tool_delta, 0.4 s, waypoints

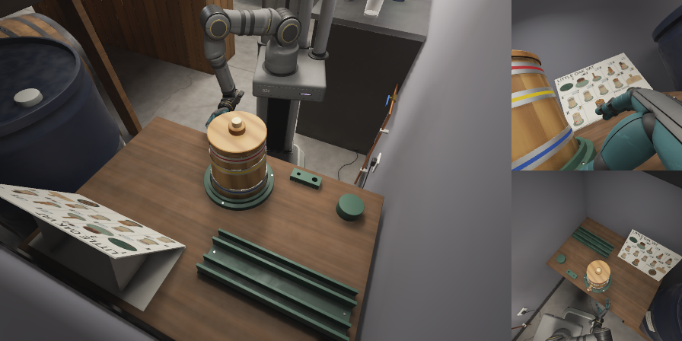R -106 704 760, 37 17 -91, -85 -33 -41, 81, tips 13 -10 103, 17 86 105, 4 90 106. Base. Camera 1557, 1 78 63, 100 -2 0

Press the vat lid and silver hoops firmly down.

done
